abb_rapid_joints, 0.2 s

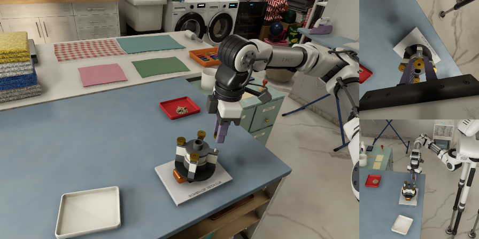R joints 42 98 -71 130 -71 99 -156, 552 143 187, -1 1 -100, -92 39 1, 23. Torso joints 677. Base. Camera 189 476 582, 70 -40 -60, -45 -89 7
MoveAbsJ [41.9,98.2,-70.5,129.9,-70.6,98.9,-155.9], vmax, fine, tool0;
g_MoveTo 23.0;
Set_torso [677.2];
Set_base [0.0,0.0,0.0];

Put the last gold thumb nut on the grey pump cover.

MoveAbsJ [42.0,97.1,-72.6,131.0,-72.6,97.8,-155.4], vmax, fine, tool0;
g_MoveTo 0.1;
Set_base [-0.1,0.1,0.0];
